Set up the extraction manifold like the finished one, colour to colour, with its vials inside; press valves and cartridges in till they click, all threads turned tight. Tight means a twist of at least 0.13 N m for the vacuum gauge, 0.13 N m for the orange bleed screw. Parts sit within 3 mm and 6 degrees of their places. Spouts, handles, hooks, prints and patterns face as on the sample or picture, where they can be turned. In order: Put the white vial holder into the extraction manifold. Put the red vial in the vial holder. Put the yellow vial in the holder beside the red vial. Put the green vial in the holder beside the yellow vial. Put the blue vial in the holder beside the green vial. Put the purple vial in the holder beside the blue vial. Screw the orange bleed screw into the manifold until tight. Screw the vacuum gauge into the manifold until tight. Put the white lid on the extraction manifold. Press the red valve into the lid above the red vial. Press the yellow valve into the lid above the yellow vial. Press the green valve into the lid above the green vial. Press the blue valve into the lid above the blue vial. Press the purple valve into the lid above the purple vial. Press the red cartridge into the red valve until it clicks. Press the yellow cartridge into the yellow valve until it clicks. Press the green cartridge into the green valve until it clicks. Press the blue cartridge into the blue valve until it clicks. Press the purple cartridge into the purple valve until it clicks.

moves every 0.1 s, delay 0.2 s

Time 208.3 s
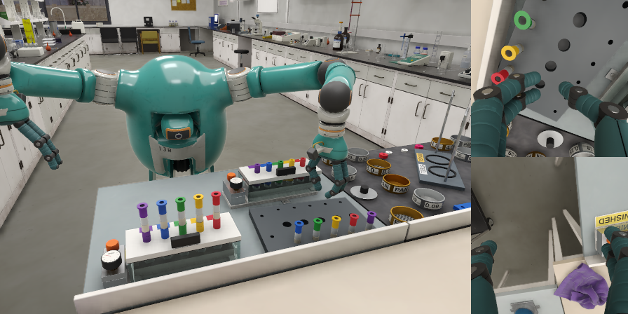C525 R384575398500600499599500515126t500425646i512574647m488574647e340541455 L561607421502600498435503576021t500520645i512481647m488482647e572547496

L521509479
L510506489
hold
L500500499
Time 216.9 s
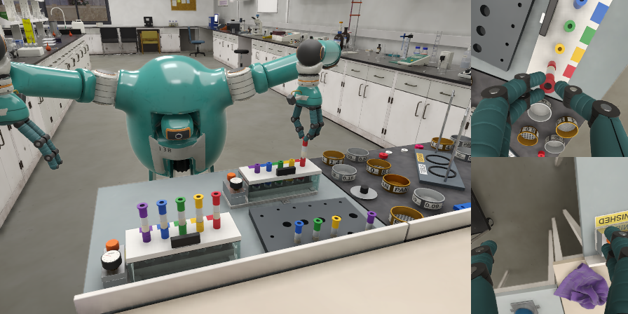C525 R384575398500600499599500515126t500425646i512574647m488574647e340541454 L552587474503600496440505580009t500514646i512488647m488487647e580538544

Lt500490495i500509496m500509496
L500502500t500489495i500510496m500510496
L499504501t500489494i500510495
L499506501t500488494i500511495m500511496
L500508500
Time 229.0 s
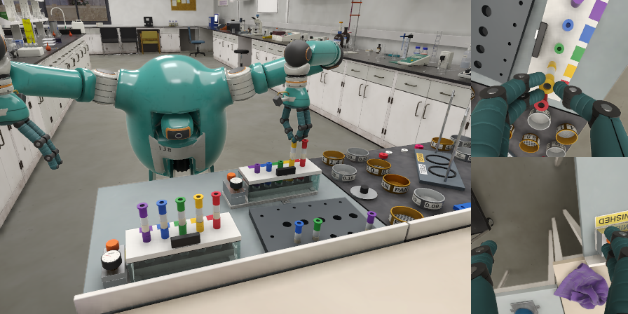C525 R384575398500600499599500515126t500425646i512574647m488574647e340541455 L543587471503600495444506582005t500510644i512489645m488488645e580537537

L499503500t500490495i500511496m500511496
L499505501t500489495
L500507501
L500509500
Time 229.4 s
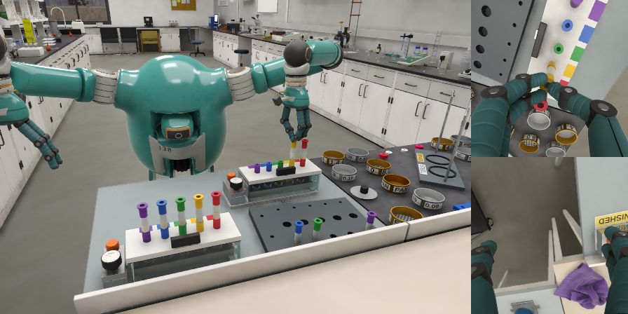C525 R384575398500600499599500515126t500425646i512574647m488574647e340541455 L542588471503600495444506582000t500506642i512490645m488490645e580537537

L501511500
L501513501
L502514501
L502513501
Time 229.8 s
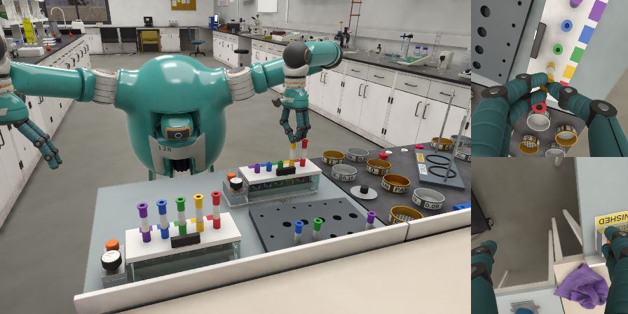C525 R384575398500600499599500515126t500425646i512574647m488574647e340541455 L542589471503600494444506582000t500507642i512490645m488490645e580537537

L501514500
L501511500
L501507500
L501505499
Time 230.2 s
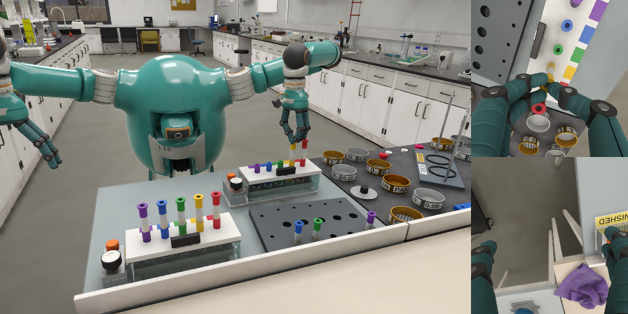C525 R383575398500600499599500515126t500425646i512574647m488574647e340541455 L542589471503600494444507582000t500506642i512490645m488490645e580537538

L501504499
hold
hold
L501503500
L501500500t500495497i500506497m500506497
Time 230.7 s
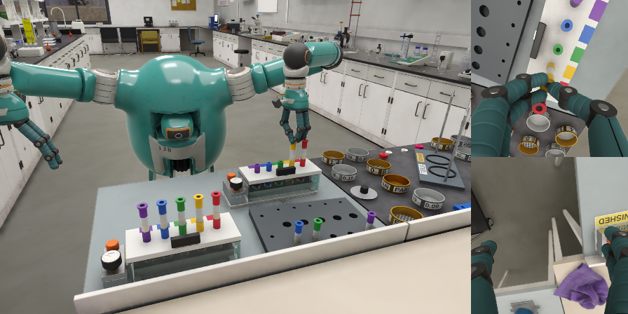C525 R384575398500600499599500515126t500425646i512574647m488574647e340541455 L542589471503600495444506582000t500507642i512490645m488490645e580537537

L501495500t500506501i500496500m500497500
L501490499t500514502i500490501m500490501
L501483492t500515503i500489502m500489502
L501483482t500510502
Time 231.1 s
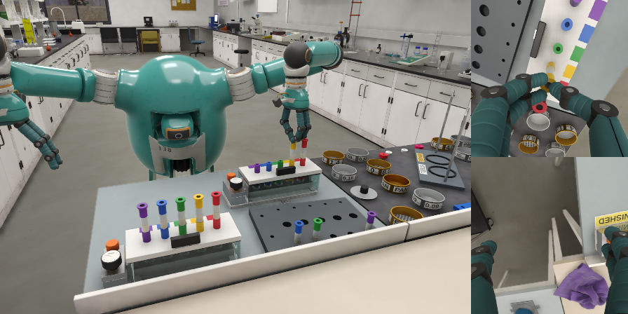C525 R384575398500600499599500515126t500425646i512574647m488574647e340541455 L543588471503600495444506582003t500510643i512489645m488489645e580537537

L503495465t500504501
L505511451501501500500i500499500m500499500e497503458
L505522445501502500500
L505524444500502500500
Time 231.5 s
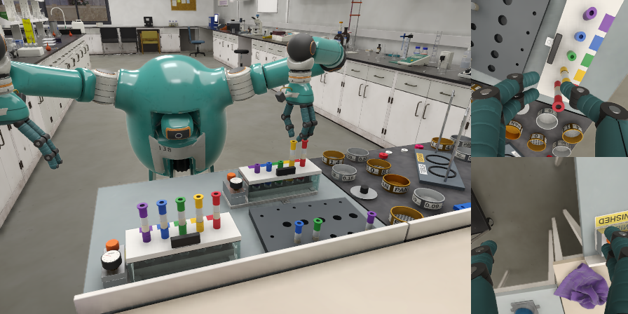C525 R384575398500600499599500515126t500425646i512574647m488574647e340541455 L544584460503600495444505582025t500522645i512480647m488480647e580538528

L505527446500502500500
L505527446500502500500
L505527446
L505527446499502501500
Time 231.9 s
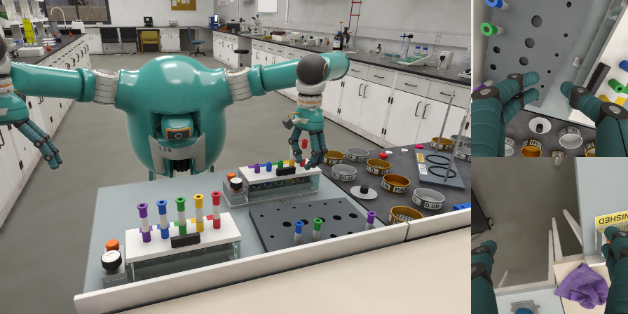C525 R384575398500600499599500515126t500425646i512574647m488574647e340541454 L546594437503600497446504584025t500522645i512480647m488480647e577541508

L505526449e479513460
L505525454
L503520467
L502515481
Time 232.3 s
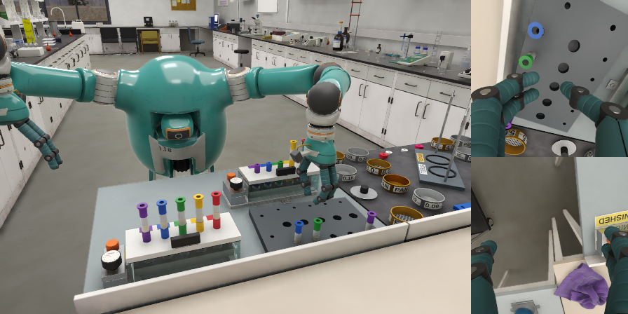C525 R384575398500600499599500515126t500425646i512574647m488574647e340541454 L548606414502600497448503585025t500522645i512480647m488480647e568548489

L502507491
hold
hold
L500500500500500500500
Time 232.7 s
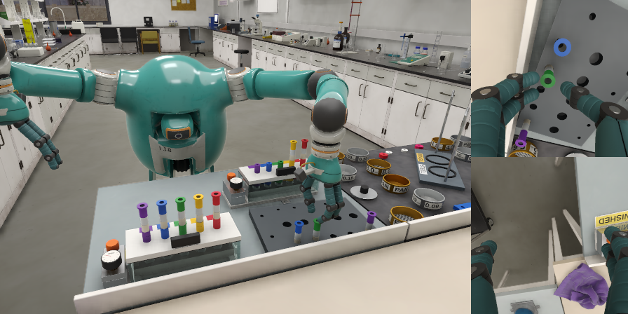C525 R384575398500600499599500515126t500425646i512574647m488574647e340541454 L549611406502600497448504585025t500522645i512480647m488480647e563552481

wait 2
L500505500
L500510500
L500512500
L500510500
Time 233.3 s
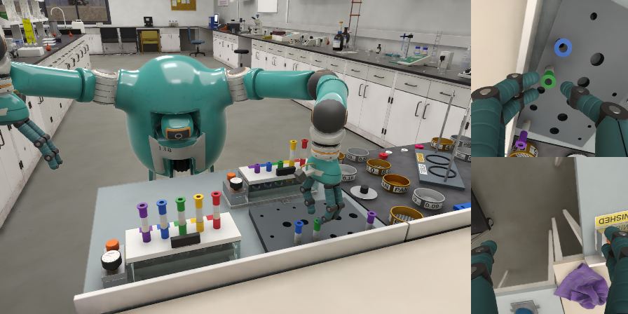C525 R384575398500600499599500515126t500425646i512574647m488574647e340541454 L549613406502600497448504585025t500522645i512480647m488480647e563553481

L500506500
hold
hold
Lt500496500i500504500m500504500
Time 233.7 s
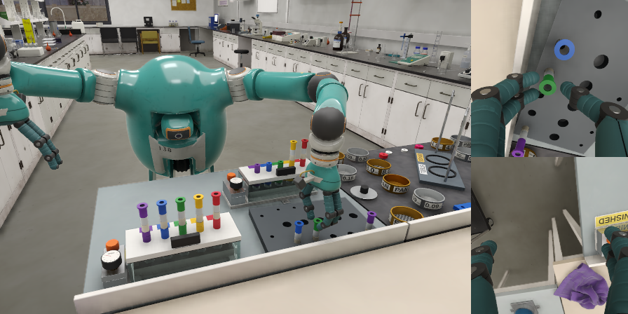C525 R384575398500600499599500515126t500425646i512574647m488574647e340541454 L549615406502600497448504585025t500522645i512480647m488480647e563554481

Lt500495500i500505500m500505500
L500500500500501500500t500495500i500505500m500505500
Lt500495500i500505500m500505500
Lt500495500i500505500m500505500
Lt500499500i500505500m500505500
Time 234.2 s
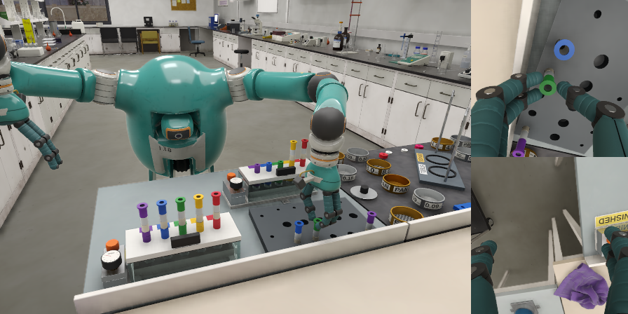C525 R384575398500600499599500515126t500425646i512574647m488574647e340541454 L549615406502600497449504586016t500517645i512484647m488484647e563554481

Lt500498499i500502499m500502499
L500499500500499500500t500494497i500503498m500504498
L500496500t500490496i500505497m500505497
L500491500m500506498
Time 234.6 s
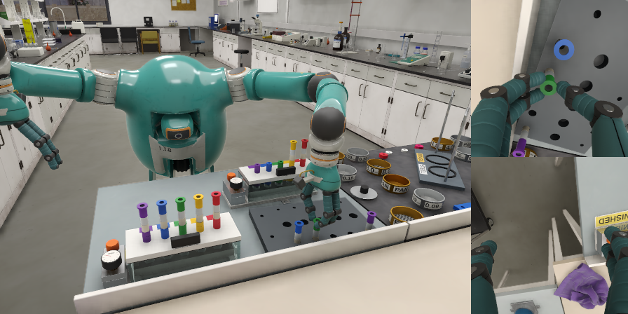C525 R384575398500600499599500515126t500425646i512574647m488574647e340541454 L549615406502600497449504586012t500516646i512487647m488487647e563554481

L500486500i500506498m500506498
L500483503
L496481517
L492480534
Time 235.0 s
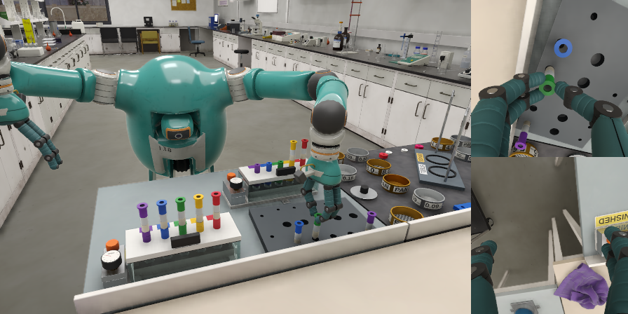C525 R384575398500600499599500515126t500425646i512574647m488574647e340541454 L549611406502600497448504585010t500514645i512487646m488487647e563552481

L489478548501500500500
L487476555
L487474558502500501500e518481541
L487474559
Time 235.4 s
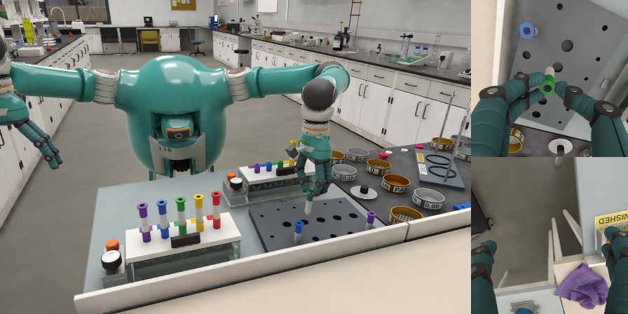C525 R384575398500600499599500515126t500425646i512574647m488574647e340541454 L545602422502600497448504585010t500514645i512487646m488487647e570547491

L486474558502500501500
L486475559
L487478557
L488483553502500501500
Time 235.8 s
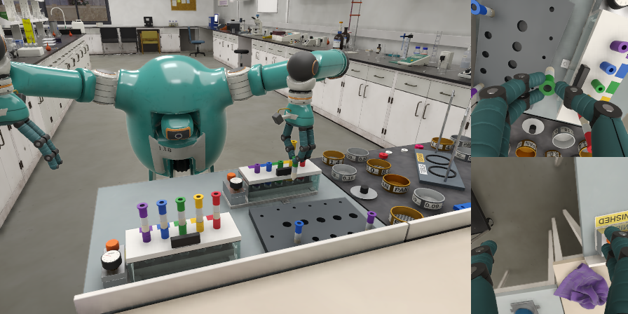C525 R384575398500600499599500515126t500425646i512574647m488574647e340541454 L539590448501600498448502585010t500514645i512487646m488487647e577540510

L491495538
L495505521
L498506509
hold
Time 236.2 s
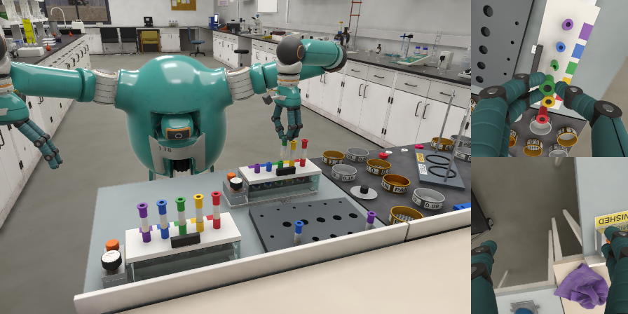C525 R384575398500600499599500515126t500425646i512574647m488574647e340541454 L535586467501600499448501585010t500514645i512487646m488487647e580538525

hold
hold
L498503499500500499500
L497505498500500498500
L498506498
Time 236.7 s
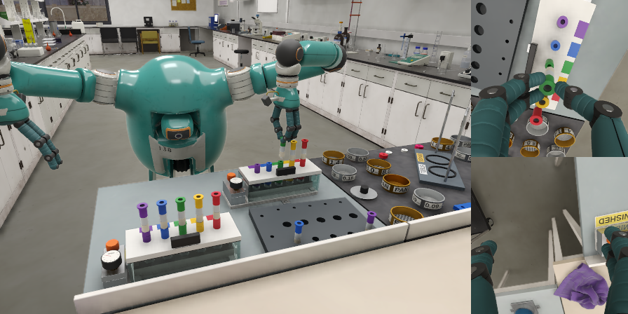C525 R384575398500600499599500515126t500425646i512574647m488574647e340541454 L534587468500600500448500585010t500514645i512487646m488487647e580538527

L499505499
L500503500
hold
hold
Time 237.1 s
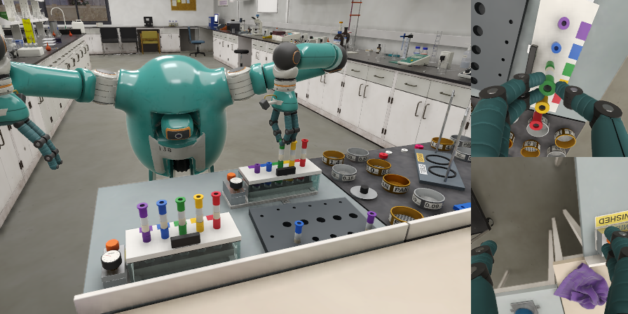C525 R384575398500600499599500515126t500425646i512574647m488574647e340541454 L534589468502600500448501585010t500514645i512487646m488487647e580538525

Lt500496499i500503499m500504499
Lt500501500i500501500m500501500
L500501500t500502500i500498500m500498500
Lt500502500i500497500m500497500
Lt500502500i500497500m500497500
hold
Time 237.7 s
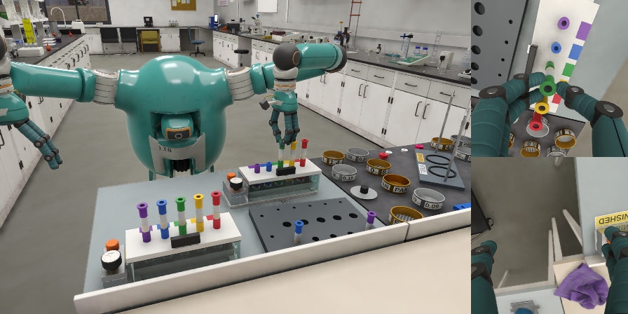C525 R384575398500600499599500515126t500425646i512574647m488574647e340541454 L534589468502600500448501585013t500516645i512487646m488486647e580538525

Li500498500m500498500
hold
L500498500498500499500
L500495501496500499500t500501500
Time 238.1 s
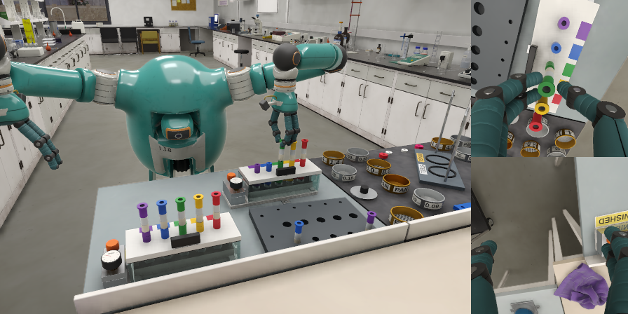C525 R384575398500600499599500515126t500425646i512574647m488574647e340541454 L534589468502600500448501585018t500518645i512484646m488483647e580538525

L499495501496500499500
hold
hold
hold
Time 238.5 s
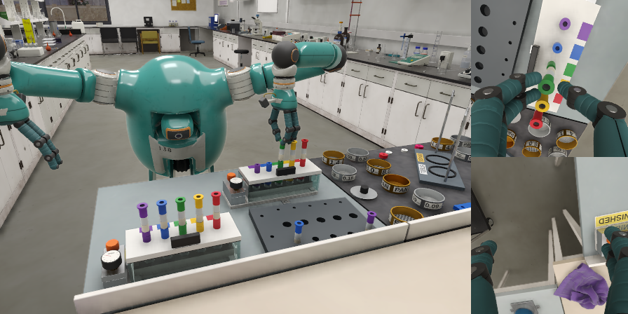C525 R384575398500600499599500515126t500425646i512574647m488574647e340541454 L533588468503600495448506585019t500519645i512483646m488482647e580538527

Lt500495500i500505500m500505500
hold
Lt500495500i500505500m500506500
Lt500501500i500505500m500503500
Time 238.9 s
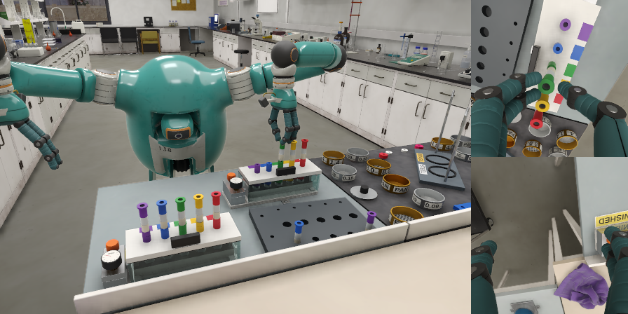C525 R384575398500600499599500515126t500425646i512574647m488574647e340541454 L533588468503600495448506585018t500518645i512484646m488483647e580538527

Lt500493497i500505498m500505498
Lt500486494i500509496m500510496
Lt500480491i500512494m500514494
Li500512494
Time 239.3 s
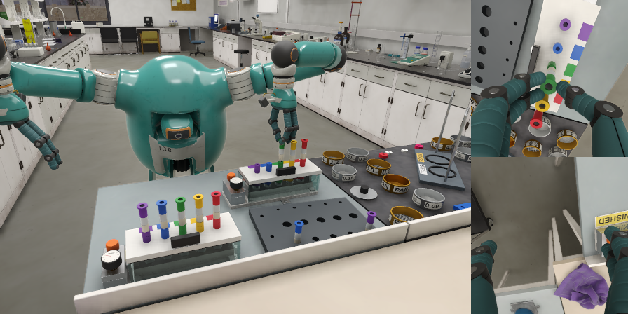C525 R384575398500600499599500515126t500425646i512574647m488574647e340541454 L533588468503600495448506585012t500516646i512488647m488487647e580538527

L500501501t500485493i500511495m500514494
L500503501i500511496
L500505501t500488494i500511495
L500507501
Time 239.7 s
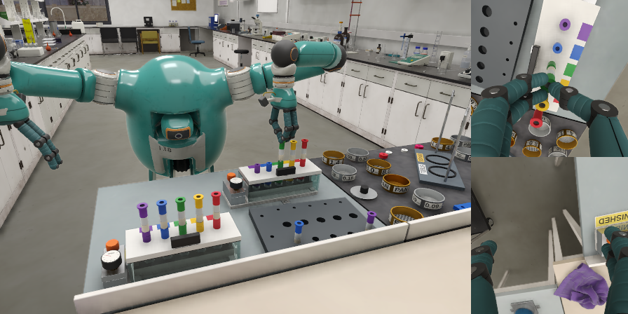C525 R384575398500600499599500515126t500425646i512574647m488574647e340541454 L533587468503600495448506585000t500507642i512491645m488491645e580538527

L501509501500500500500
L501512500
L501513500
L501515501
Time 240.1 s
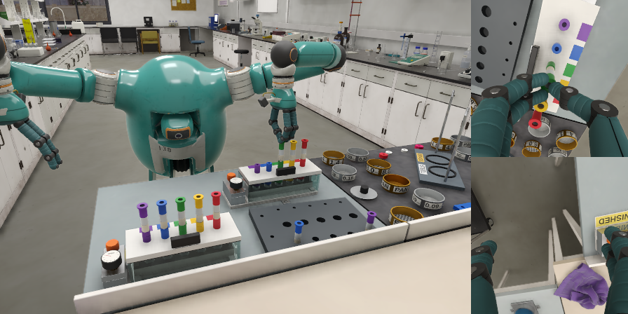C525 R384575398500600499599500515126t500425646i512574647m488574647e340541455 L533588468503600495448506585000t500508642i512491645m488491645e580538528

L502513500
L502513500
L502511500
L501506500
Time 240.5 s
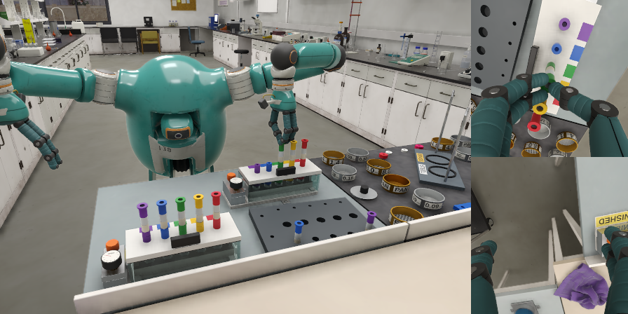C525 R383575398500600499599500515126t500425646i512574647m488574647e340541454 L533589469503600494448507585000t500508642i512491645m488491645e580538528

L501504500
hold
L500504500
hold
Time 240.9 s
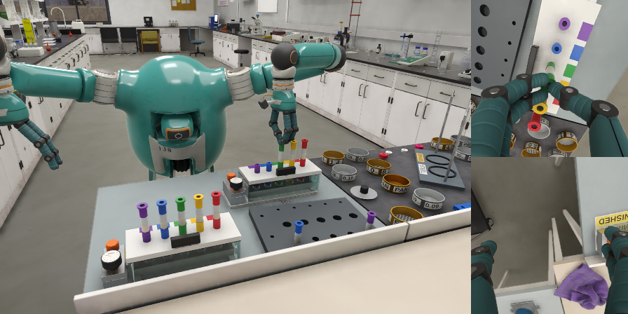C525 R384575398500600499599500515126t500425646i512574647m488574647e340541454 L533589469503600495448506585000t500508642i512491645m488491645e580538528

hold
L501502499t500490496i500509497m500509497
L501499499t500499499i500501499m500501499
L500495500t500510502i500492501m500492501
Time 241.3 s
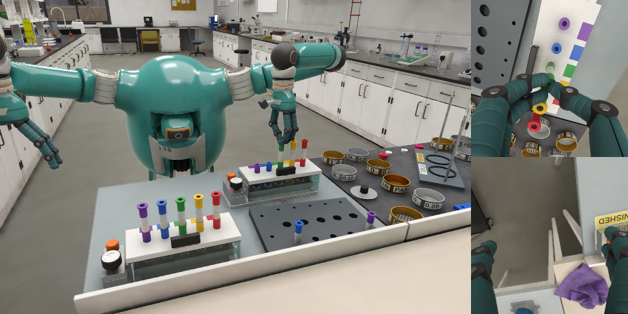C525 R384575398500600499599500515126t500425646i512574647m488574647e340541454 L533589469503600495448506585000t500508642i512491645m488491645e580538528

L500489499t500514503i500488502m500488502
L500483492i500489502m500489502
L501483482i500494501
L502496465500499500500m500498500e495500470
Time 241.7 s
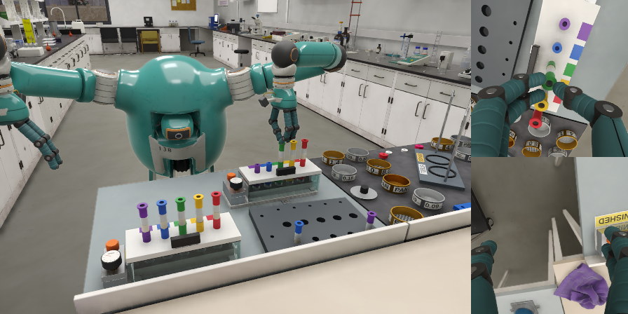C525 R384575398500600499599500515126t500425646i512574647m488574647e340541454 L533587468503600495448506585013t500515644i512485646m488485646e580538527

L503511451500498500500e492502461
L503521445500498500500
L503525445500498500500
L503527446500498500500
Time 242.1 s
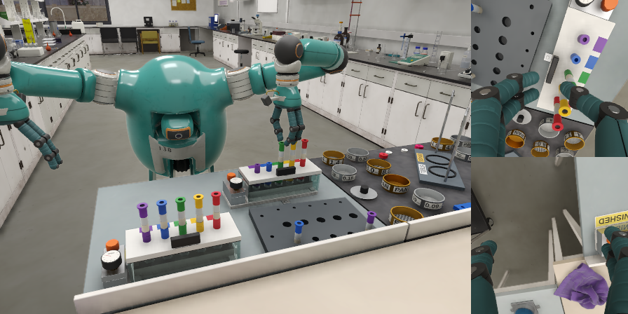C525 R384575398500600499599500515126t500425646i512574647m488574647e341541454 L534586451503600496446505584025t500522646i512479647m488480647e577539510

L503527446500498501500
L503527446500497501500e481513460
L503528446e479513461
L502526449499499500500
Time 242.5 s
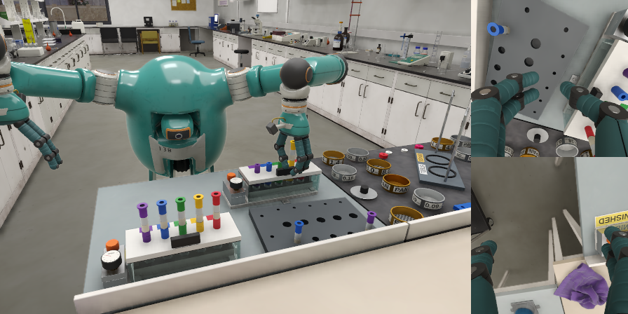C525 R384575398500600499599500515126t500425646i512574647m488574647e341541454 L536596431503600497444504583025t500522646i512479647m488480647e572543497

L502525454499499500500
L502521467
L501515481
L501507492
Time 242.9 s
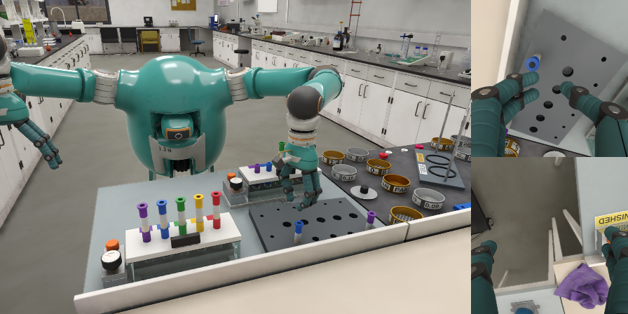C525 R384575398500600499599500515126t500425646i512574647m488574647e340541454 L537607409502600497442503581025t500522646i512479647m488480647e562550480

hold
hold
hold
L500505499
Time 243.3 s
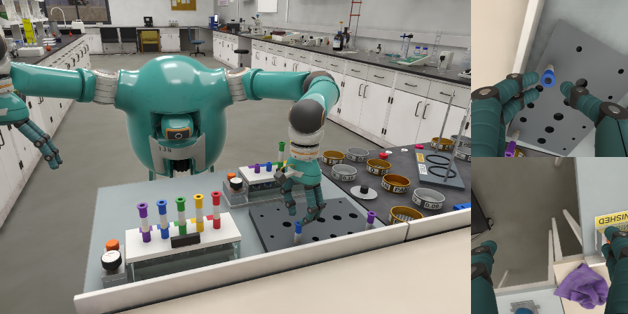C525 R384575398500600499599500515126t500425646i512574647m488574647e340541454 L537611404503600497442504581025t500522646i512479647m488480647e559552477

L501510499
L501512499
L500510499
L500506500
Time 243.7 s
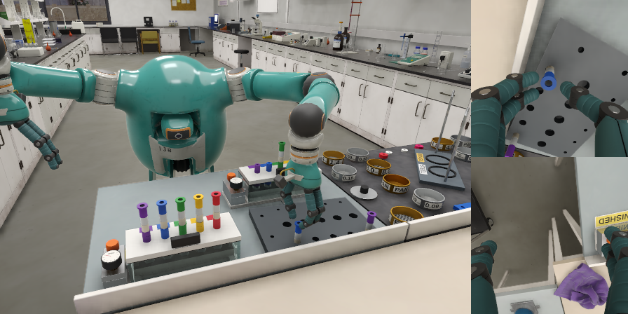C525 R384575398500600499599500515126t500425646i512574647m488574647e340541454 L538614404503600497442504581025t500522646i512479647m488480647e559554477

hold
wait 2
Lt500495500i500505500m500505500
hold
Lt500495500i500505500m500505500
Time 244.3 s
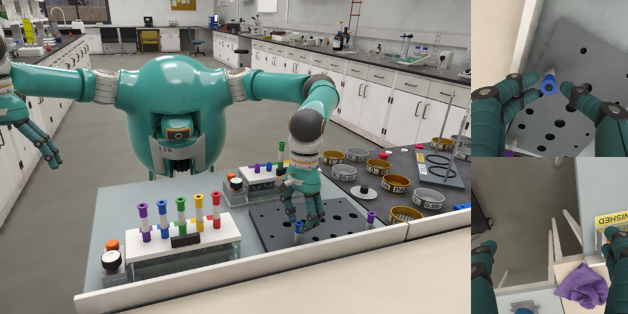C525 R384575398500600499599500515126t500425646i512574647m488574647e340541454 L538615404503600496442504581025t500522646i512479647m488480647e559554477

Lt500495500i500505500m500505500
L500500500500501500500t500495500i500505500m500505500
Lt500499500i500506500m500502500
Lt500497499i500502499m500502499
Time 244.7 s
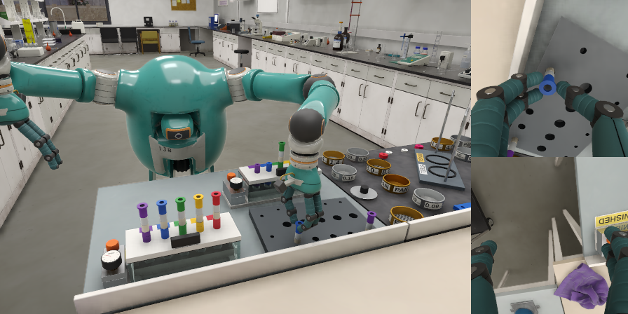C525 R384575398500600499599500515126t500425646i512574647m488574647e340541454 L538615404503600496442504581014t500516646i512485647m488485647e559554477

L500499500500499500500t500493497i500504498m500505498
L500495500t500489495i500505497m500507497
L500491500t500490496
L500487500i500507497
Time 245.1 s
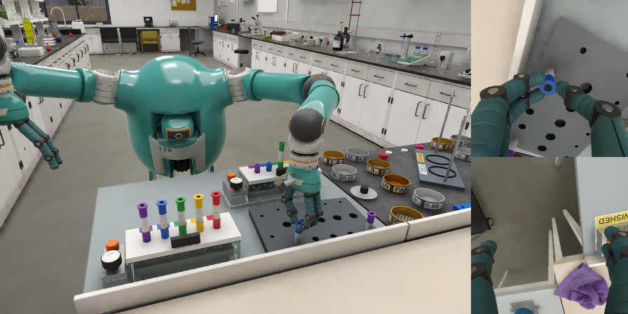C525 R384575398500600499599500515126t500425646i512574647m488574647e340541454 L538615404503600496442504582011t500515646i512487647m488487647e559554477

L499483503
L496482517
L494482533501499500500
L492480546
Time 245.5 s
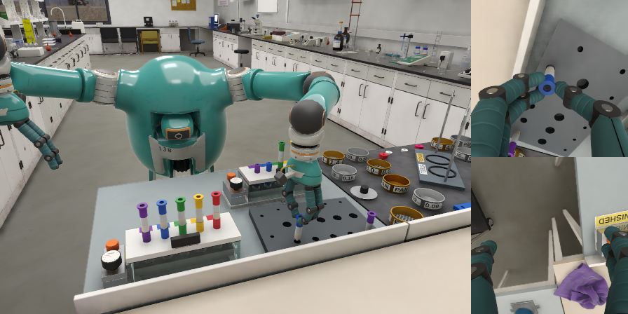C525 R384575398500600499599500515126t500425646i512574647m488574647e340541454 L537609405502600496442504581010t500514645i512487646m488487647e561551479

L490477554501499500500e523483536
L489476558501498501500e522482539
L488477558502497501500e519485538
L489478558502497501500e515487536
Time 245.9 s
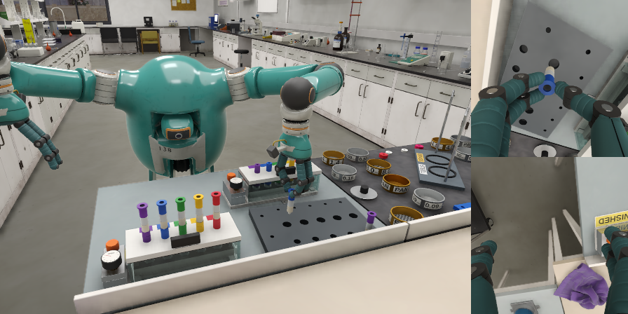C525 R384575398500600499599500515126t500425646i512574647m488574647e340541455 L533600426503600497441504580010t500514645i512487646m488487647e571544494

L489476558502498501500e513486537
L489479556
L490483551501499501500
L493492538
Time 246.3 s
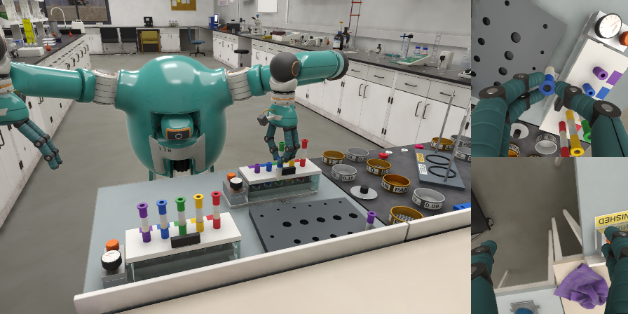C525 R384575398500600499599500515126t500425646i512574647m488574647e340541454 L528590451501600498438502578010t500514645i512487646m488487647e576539510

L495499523
L497501510
L499500502501500500500
L500500500
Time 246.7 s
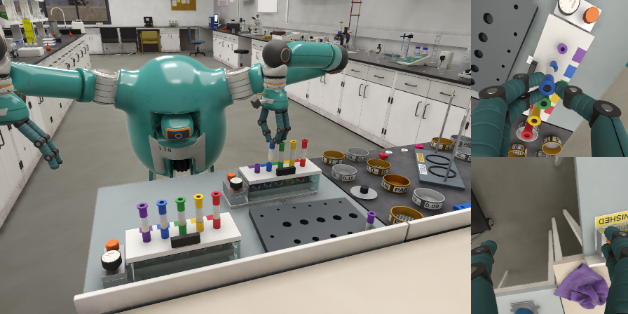C525 R384575398500600499599500515126t500425646i512574647m488574647e340541454 L525587465501600498437502578010t500514645i512487646m488487647e578537518

L500500500501500500500
hold
L499502499500500499500
L498503498500500498500
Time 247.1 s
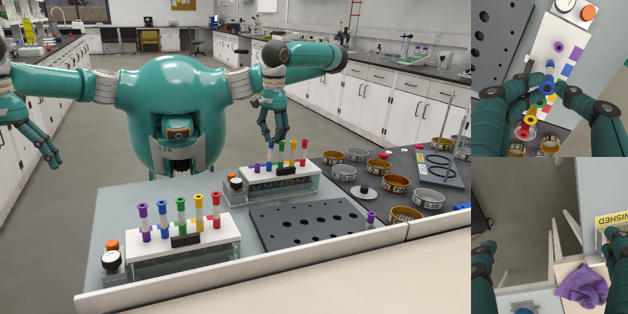C525 R384575398500600499599500515126t500425646i512574647m488574647e340541454 L525587465501600499437501578010t500514645i512487646m488487647e578537517

L498504499
L499505499
hold
L500501500
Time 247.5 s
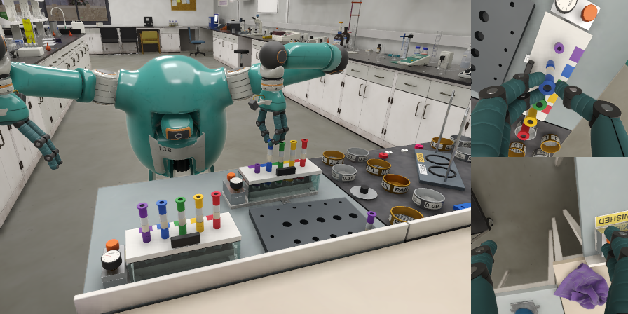C525 R384575398500600499599500515126t500425646i512574647m488574647e340541454 L525588465503600499437502578010t500514645i512487646m488487647e578538515

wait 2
Lt500496499i500503499m500504499
Lt500499500i500501500m500501500
Lt500501500i500498500m500498500
Lt500502500i500497500m500497500
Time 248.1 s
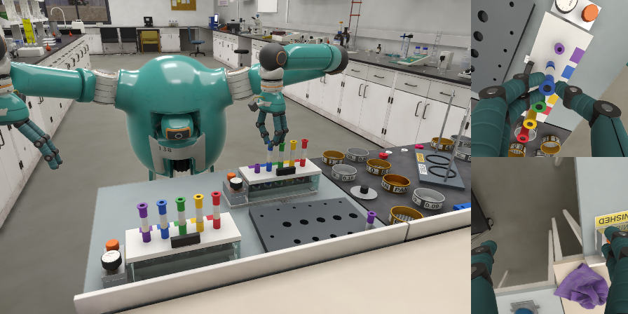C525 R384575398500600499599500515126t500425646i512574647m488574647e340541454 L525589465503600499437502578011t500514646i512487646m488487647e578538515

Lt500503500i500497500m500497500
hold
Lm500498500
hold
